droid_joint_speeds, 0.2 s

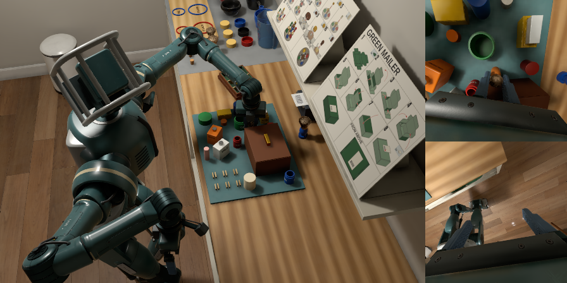R joints 35 113 -11 130 -59 97 -148, 259 -373 1119, 0 0 -100, 0 -100 0, 110. L joints 101 53 -113 99 -91 79 -49, 475 304 921, 1 12 -99, 100 -7 0, 26. Torso joints 400. Base. Camera 430 -1031 2242, -6 68 -73, 100 4 -4

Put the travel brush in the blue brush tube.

[0.01, 0.00, -0.01, 0.00, 0.00, 0.00, 0.00, 0.00, 0.10, 0.03, 0.06, 0.03, 0.07, 0.13, -0.02, 1.00, 0.000, 0.000, 0.000, 0.00]
